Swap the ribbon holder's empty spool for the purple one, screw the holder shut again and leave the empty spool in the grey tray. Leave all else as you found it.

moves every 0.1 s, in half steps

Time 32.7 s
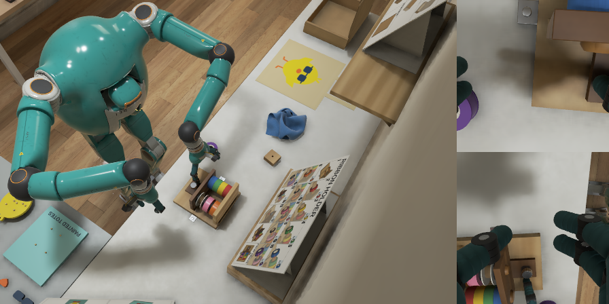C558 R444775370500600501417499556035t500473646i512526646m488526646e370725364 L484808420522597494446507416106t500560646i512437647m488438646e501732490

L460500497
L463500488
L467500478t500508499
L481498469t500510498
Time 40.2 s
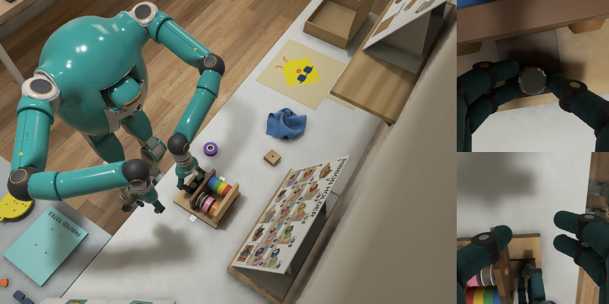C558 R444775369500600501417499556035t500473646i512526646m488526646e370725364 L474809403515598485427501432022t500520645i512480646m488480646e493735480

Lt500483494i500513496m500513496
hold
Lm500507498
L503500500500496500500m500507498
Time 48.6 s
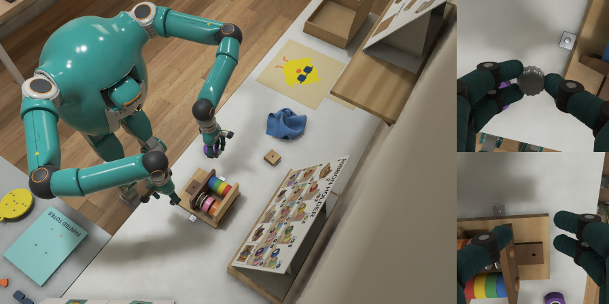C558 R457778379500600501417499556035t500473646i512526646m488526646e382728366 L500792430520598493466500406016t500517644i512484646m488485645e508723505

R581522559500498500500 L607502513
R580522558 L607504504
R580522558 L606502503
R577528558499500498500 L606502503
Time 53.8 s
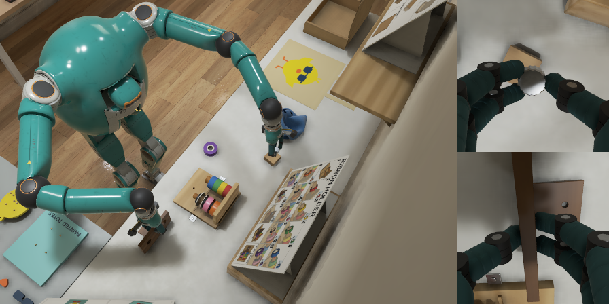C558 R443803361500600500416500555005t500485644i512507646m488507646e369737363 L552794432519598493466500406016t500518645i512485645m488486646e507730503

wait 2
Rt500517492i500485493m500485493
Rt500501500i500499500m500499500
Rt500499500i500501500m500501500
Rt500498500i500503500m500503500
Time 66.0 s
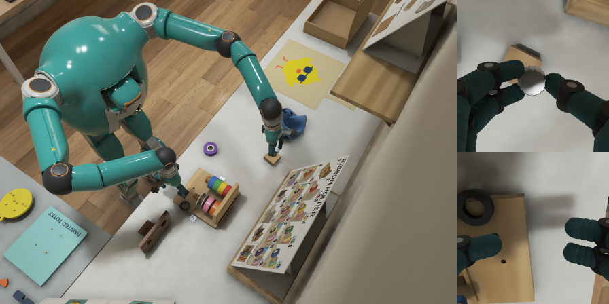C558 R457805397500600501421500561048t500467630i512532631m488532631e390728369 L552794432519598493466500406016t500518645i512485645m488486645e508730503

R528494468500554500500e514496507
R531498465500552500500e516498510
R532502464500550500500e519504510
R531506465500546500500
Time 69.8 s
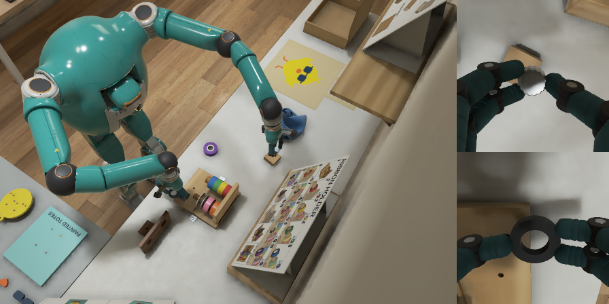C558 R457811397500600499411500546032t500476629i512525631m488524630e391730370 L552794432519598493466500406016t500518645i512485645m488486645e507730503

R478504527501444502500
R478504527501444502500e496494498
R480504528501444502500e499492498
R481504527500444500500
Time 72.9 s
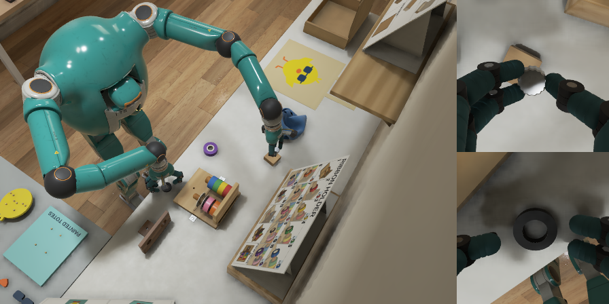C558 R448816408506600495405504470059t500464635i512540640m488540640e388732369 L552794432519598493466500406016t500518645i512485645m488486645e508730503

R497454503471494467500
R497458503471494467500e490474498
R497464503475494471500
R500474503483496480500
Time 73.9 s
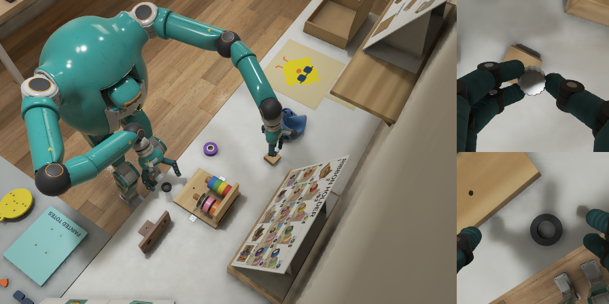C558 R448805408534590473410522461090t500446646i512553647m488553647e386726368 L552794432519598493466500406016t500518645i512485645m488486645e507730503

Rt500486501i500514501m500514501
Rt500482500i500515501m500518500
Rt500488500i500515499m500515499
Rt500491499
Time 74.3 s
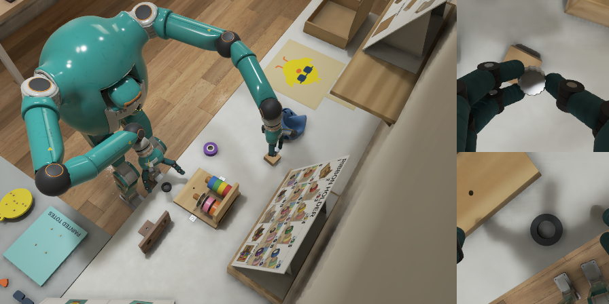C558 R448805408534590473410522461124t500429646i512569647m488571647e386726368 L552794432519598493466500406016t500518645i512485645m488486645e507730503

Rt500496499
Lt500486495i500510497m500509497
hold
R506500498493500492500t500508500i500491500m500491500
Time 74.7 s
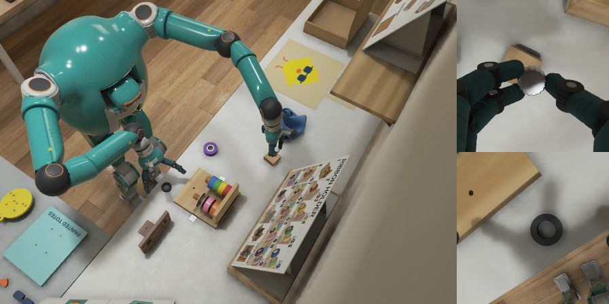C558 R448805408534590473410522461126t500425645i512573647m488574646e386726368 L552794432519598493466500406016t500518645i512484646m488486646e507730503

R516502491482496479500t500512500i500488500m500487500
R527504485470494468500t500512500i500488500m500488500
R531506481464494459500t500509500i500489500m500489500
R534506481462492456500t500507500i500489500m500488500
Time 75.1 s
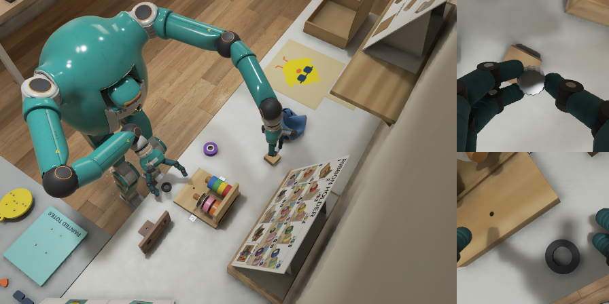C558 R454806404553573458418533453105t500438646i512560647m488560647e389733369 L552794432519598493466500406016t500517645i512484646m488486646e507730503

R534506481460490455500t500506500i500489500m500488500
R535504480460492455500t500506500i500489500m500489500
R535506480460492455500t500507500i500490500m500495500
R538506480462492456500t500507500i500496500m500495500
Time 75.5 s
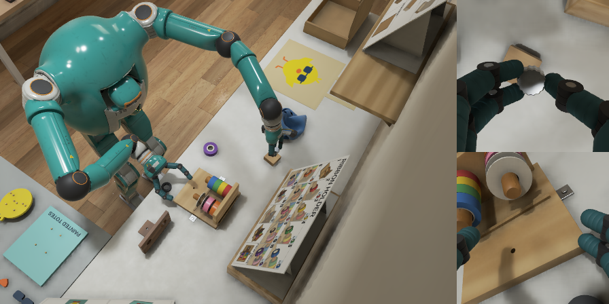C558 R462806399575537446434541437085t500445646i512547647m488547647e393746372 L552794432519598493466500406016t500517645i512484646m488486646e507730503

R541506477463492458500t500508500i500496500m500495500
R546504473471492467500i500500499m500499500
R550502469486494483500t500501500i500495500m500496500
R549500468496498495500t500500499i500499500m500499500
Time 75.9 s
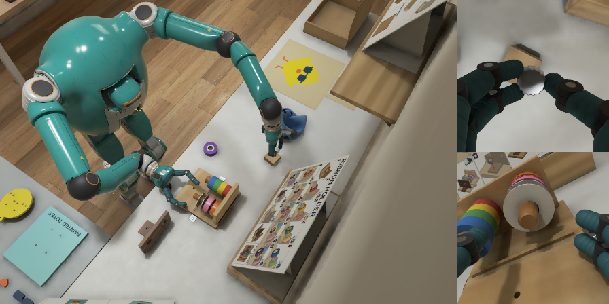C558 R473807394583507445447542426075t500452646i512544646m488544647e396753376 L552794432519598493466500406016t500517645i512484646m488486646e507730503

R542498472t500503499
R534500478t500501500i500499500m500499500
R531500481t500508500i500494500m500493500
R522498486t500503500i500497500m500497500
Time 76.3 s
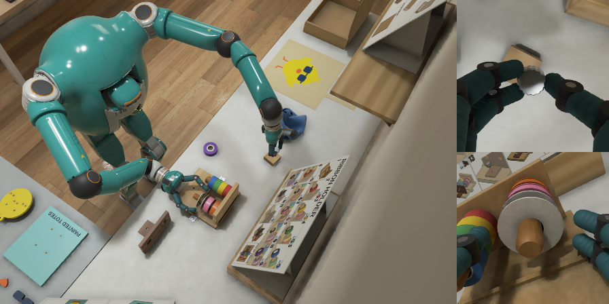C558 R481807388583507445448542426070t500454646i512542647m488542647e398752377 L552794432519598493466500406016t500517645i512484646m488486646e507730503

R509498492t500511500i500489500m500489500
Rt500512500i500488500m500488500
Rt500512500i500488500m500488500
Rt500512500i500495500m500493500
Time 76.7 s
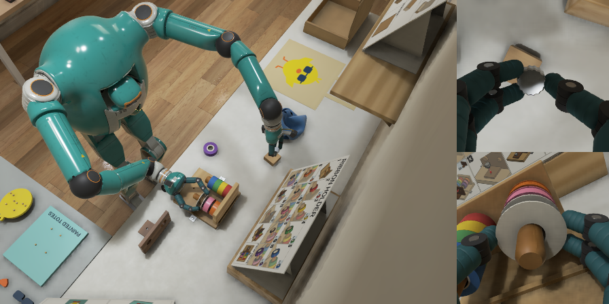C558 R482806387583507445448542426048t500465646i512530647m488530647e398751377 L552794432519598493466500406016t500517645i512484646m488486646e507730503

Rt500498500i500499500m500494500
Rt500504499i500496499m500497499
Rt500510497i500490498m500492498
Rt500519495i500487497m500490497
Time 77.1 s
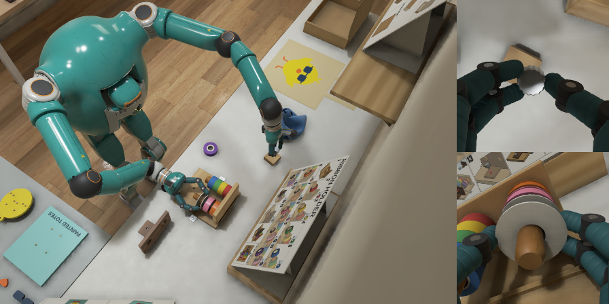C558 R482806387583507445448542426044t500466646i512528646m488527647e398751377 L552794432519598493466500406016t500517645i512484646m488486646e507730503

Rt500519495m500489497
Rt500518495i500488497m500489497
R490500504t500517496i500487497
R478500511
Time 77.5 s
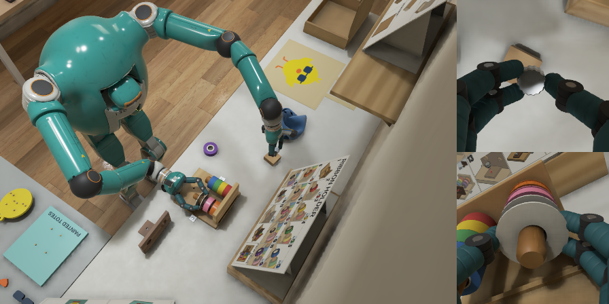C558 R482806388583507445448542426041t500468645i512527646m488526646e398752377 L552794432519598493466500406016t500517645i512484646m488486646e507730503

R469500519e497502497
R462500523e496504498
R456498525502502499500e492504497
R454494527504502502500
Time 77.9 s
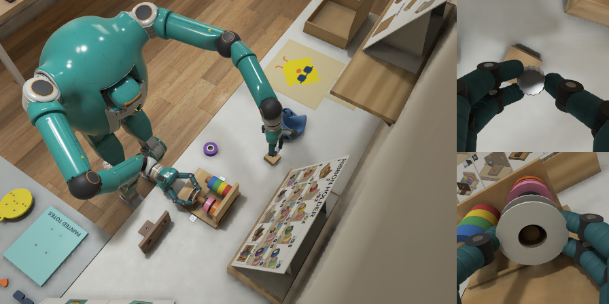C558 R474806393583507445447542426041t500468645i512527647m488526646e397752376 L552793432519598493466500406016t500517645i512484646m488486646e507729503

R460486521514508509500
R475470511530516519500
R486460502540520524500
R490458501542522527500
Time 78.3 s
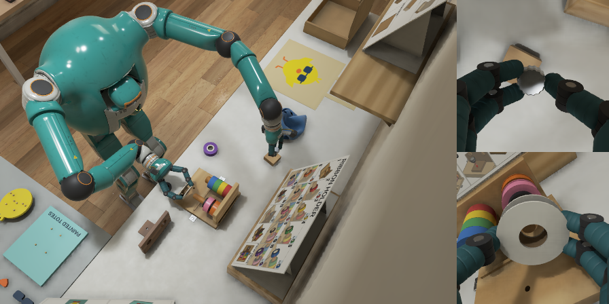C558 R467800395573533440432548444041t500469645i512528647m488526646e393743372 L552793432519598493466500406016t500517645i512484646m488486646e507730503

R490458498543522528500
R492458499543522528500
R491460502543522528500
R494464508545522530500
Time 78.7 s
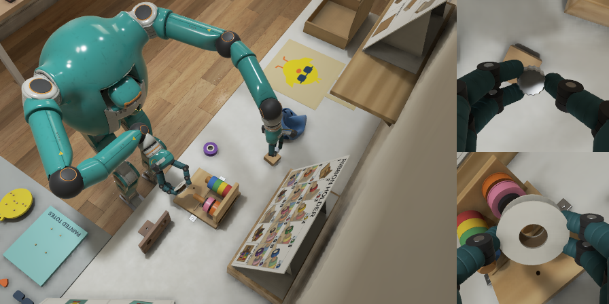C558 R465792396556562444417546469041t500469645i512528647m488526646e391734370 L552794432519598493466500406016t500517645i512484646m488486646e507730503

R500470516545522530500
R505476527543522528500
R511484540543522528500
R518490551543522528500
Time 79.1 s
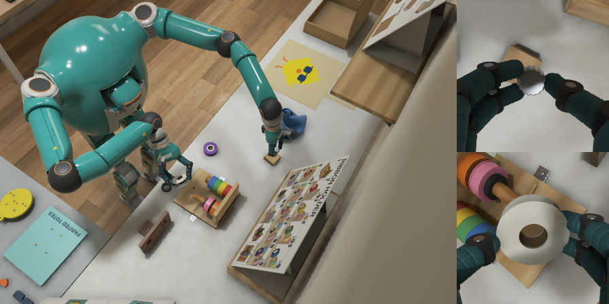C558 R466787403528589465405530500041t500469645i512528647m488526646e397728373 L552794432519598493466500406016t500517645i512484646m488486646e507730503

R522494558543522528500
R523496560543520528500
R520496557541520525500 Lt500488495i500512495m500510496
R518498548535518522500
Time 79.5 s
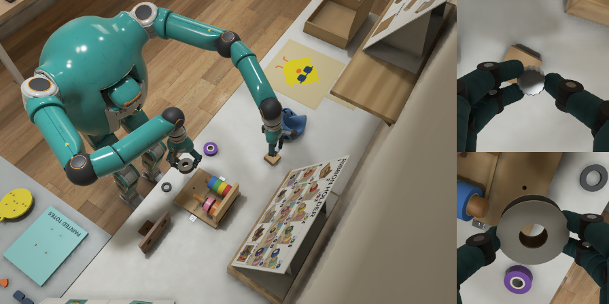C558 R469786415507599489402509519041t500469645i512528647m488526646e404730378 L552794432519598493466500406016t500517645i512484646m488486646e507730503

R512500532524512516500
R505500514
hold
hold
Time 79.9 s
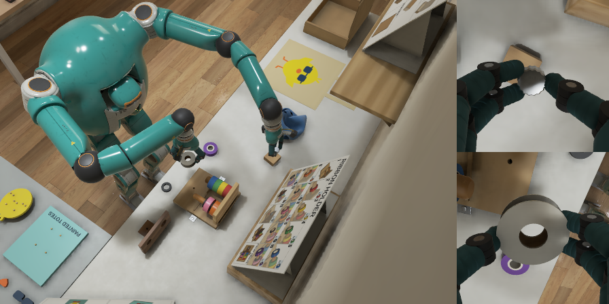C558 R471786420500600500403500525041t500469645i512528647m488526646e408731380 L552794432519598493466500406016t500518645i512485645m488486646e507730503

hold
hold
hold
Ri500486496m500488497 B502498505
B505494514
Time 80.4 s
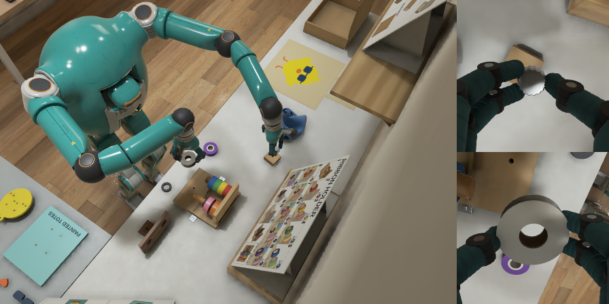C558 R472786420500600499403500524041t500469645i512528647m488526646e408731380 L553793433519598493467500406016t500518645i512485645m488486646e507730503

B508490524
B511486533
B514482542
B517479551
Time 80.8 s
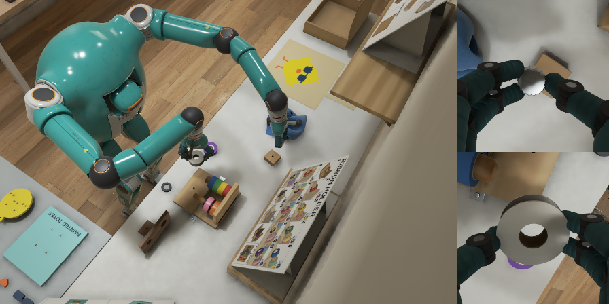C558 R480786422500600499401500513041t500469645i512528647m488526646e419731375 L559793444520598495478500402016t500518645i512485645m488486646e506730508

B520476558
B522474564
B524472569
B526470574
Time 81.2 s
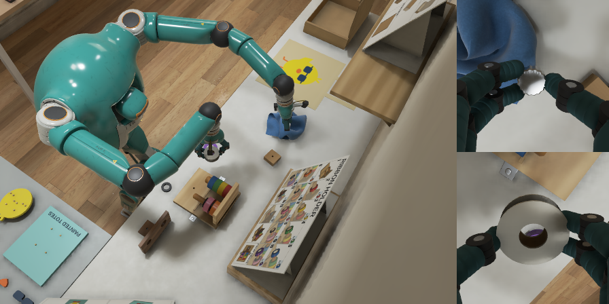C558 R494786427500600499400500493041t500469645i512528647m488526646e443731369 L567793464521598500498500400016t500518645i512485645m488486645e502730516

B527469577
B528469579
B528468580
B528468579
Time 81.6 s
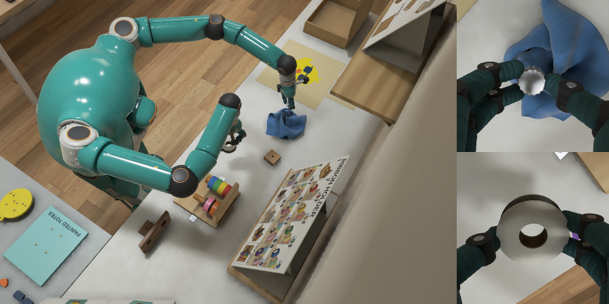C558 R509786436500600499405500469041t500469645i512528647m488526646e473731369 L571794491520598505522500402016t500518645i512485645m488486645e496730525

B527469577
B526471574
B524472570
B522474564
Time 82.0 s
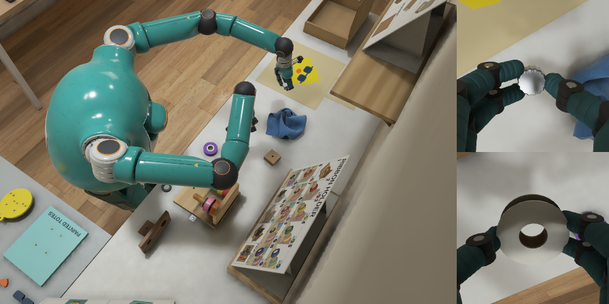C558 R520786448500600500414500449041t500469645i512528647m488526646e501731374 L569794515519598509543500410016t500518645i512485645m488486645e488730532

B520476558
B518479551
B515483542
B511486534
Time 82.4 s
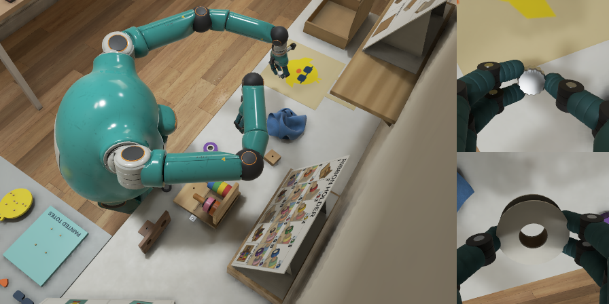C558 R527786457500600500423500437041t500469645i512528647m488526646e520731382 L565794530517598512556500417016t500518645i512485645m488486645e481730536

B508490525
B505494515
hold
hold
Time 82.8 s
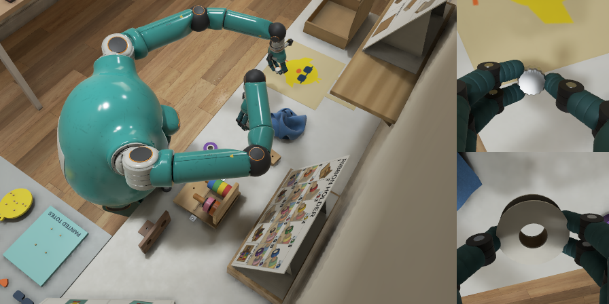C558 R528786460500600500425500434041t500469645i512528647m488526646e525731385 L563794534516598512559500419016t500518645i512485645m488486645e479730537

hold
hold
hold
R501500496
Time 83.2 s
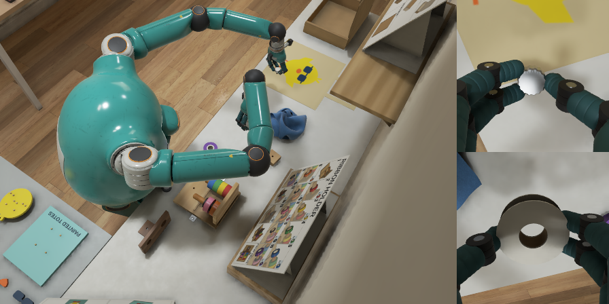C558 R528786460500600500425500434041t500469645i512528647m488526646e525731385 L563794534516598512559500419016t500518645i512485645m488486645e479730537

R497492479498504499500
R493484455496508499500
R490474421494512500500t500515497i500485495
R489466394491516502500
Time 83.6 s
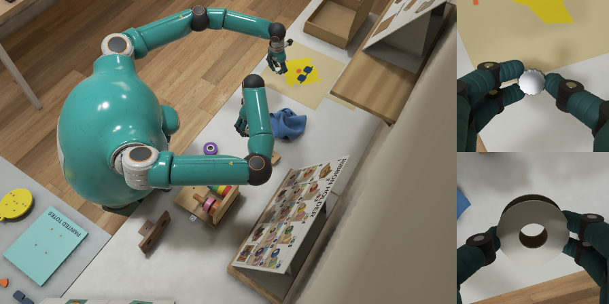C558 R526782447501600496421498439041t500469645i512528647m488526646e525729377 L563794534517598512559500419016t500518645i512485645m488486645e479730537

R486460379489518501500
R484460374487518501500e479464397
R484458372487518501500
R484458372487520501500
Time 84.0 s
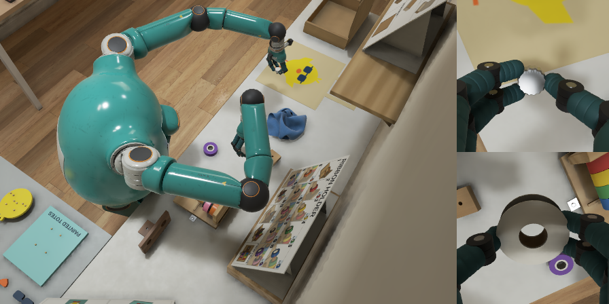C558 R523773419500599488413494451041t500469645i512528647m488526646e521722354 L563793534517598512559500419016t500518645i512485645m488486645e479729537

R482462371487520501500
R480462371487520501500
R480460371487518501500
R480462371487518501500
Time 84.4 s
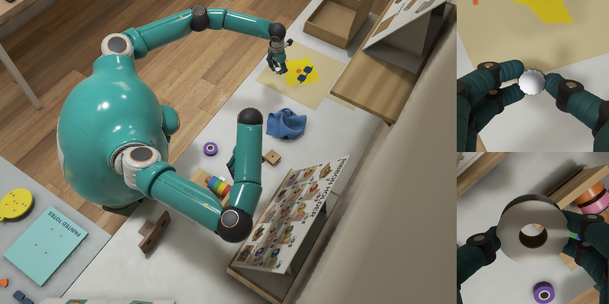C558 R519765391498598480407491465041t500469645i512528647m488526646e508715332 L563794534517598512559500419016t500518645i512485645m488486645e479730537

R478464370487520501500
R474466369487520501500
R472470371487520501500
R468476372487518501500
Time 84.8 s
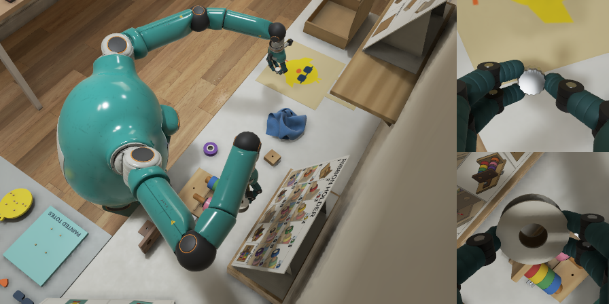C558 R513758362494596472403489480041t500469645i512528647m488526646e486708313 L563794534517598512559500419016t500518645i512485645m488486645e479730537

R465482373488518499500
R461486372488520499500e371470464
R457492371487520501500
R455498372489518501500
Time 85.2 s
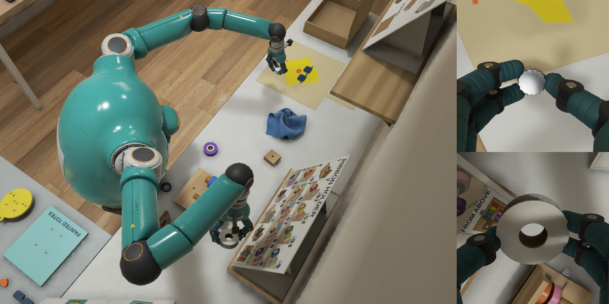C558 R505756333490593465401488495040t500469645i512528646m488526646e457701305 L563794534516598512559500419016t500518645i512485645m488486645e479730537

R455504372488518499500
R457512373486520498500e405484506
R465522373485520500500e430490508
R471532373487520501500e450490510
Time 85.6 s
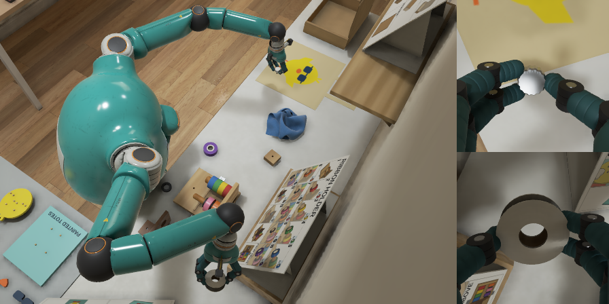C558 R496759305484590459401488511040t500469645i512528646m488526646e436697306 L563794534517598512559500419016t500518645i512485645m488486645e479729537

R477542374488520499500e473492509
R483548376486520498500e493496504
R484556378486520498500e511500499
R485560382486520498500e522504493
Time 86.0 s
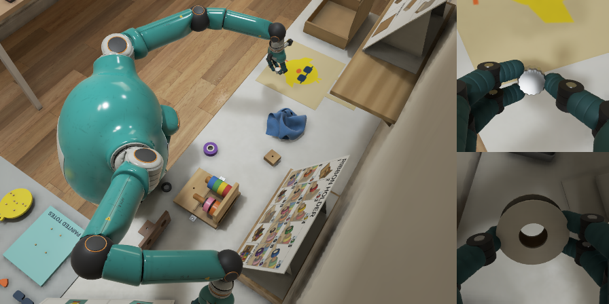C558 R491772275477586454405491530040t500469645i512528646m488526646e434696306 L563793534517598512559500419016t500518645i512485645m488486645e479729537

R483556392486518498500e527506493
R480552404488516499500e529510493
R479546416490516499500
R477544422490514497500
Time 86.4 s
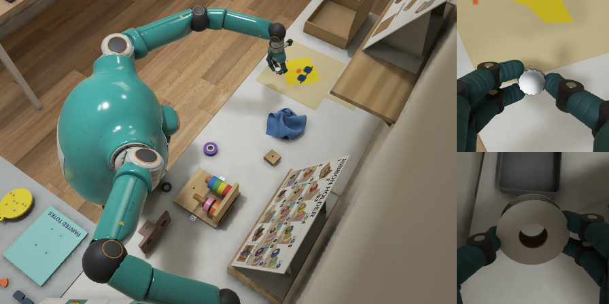C558 R486781257471582451409493541040t500469645i512528646m488526646e438698305 L563794534516598512559500419016t500518645i512485645m488486645e479730537

R474544427490512497500
R471542428492512500500
R469540430492512500500
R467540429492512498500
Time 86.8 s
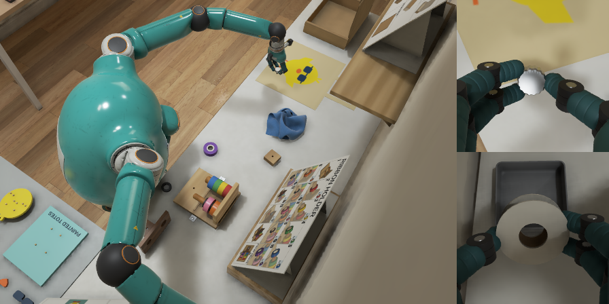C558 R479790241467580449414496550040t500469645i512528646m488526646e445700304 L563794534517598512559500419016t500518645i512485645m488486645e479730537

R462540430492514498500
R464540433492512500500
R472534441492510500500
R479524455494508498500
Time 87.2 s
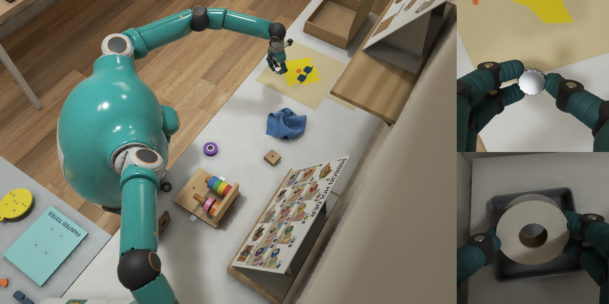C558 R472798227463577448419499558040t500469645i512528646m488526646e455706303 L563794534516598512559500419016t500518645i512485645m488486645e479730537

R490512477
hold
R500500500
hold
R498502499
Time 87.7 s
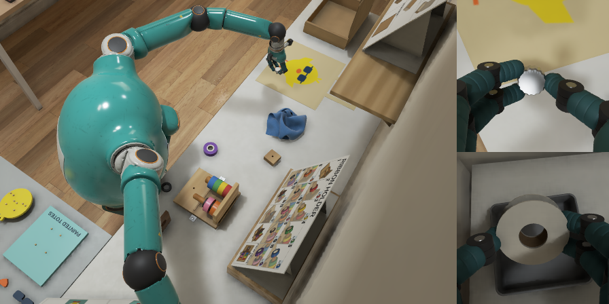C558 R471799225463577448419500559040t500469645i512528646m488526646e458707303 L563794534517598512559500419016t500518645i512485645m488486645e479730537

R497514497500506500500
R493528496502510499500
R491540494505512495500
R492546492505514495500
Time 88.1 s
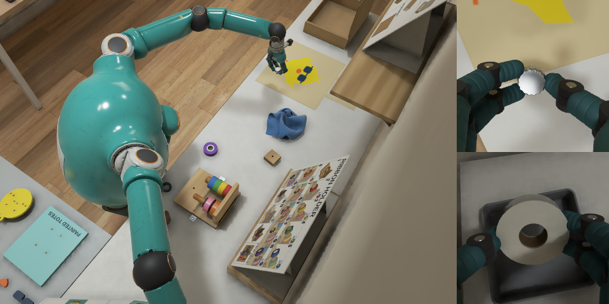C558 R469805224461579452423500564040t500469645i512528646m488526646e464711303 L563794534516598512559500419016t500518645i512485645m488486645e479730537

R495546495e550540505
R501542498e529534501
R498532499e516526500
R500524500e508518500
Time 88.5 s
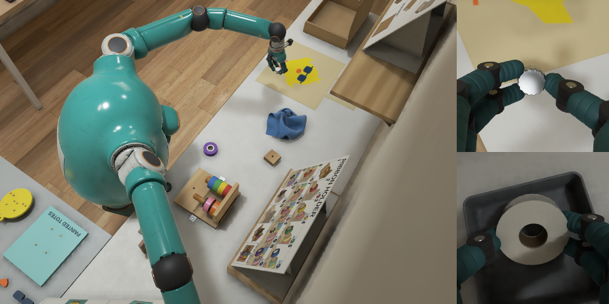C558 R468814223459579455426500567040t500469645i512528646m488526646e473720304 L563794534517598512559500419016t500518645i512485645m488486645e479730537

hold
R500502500
hold
hold
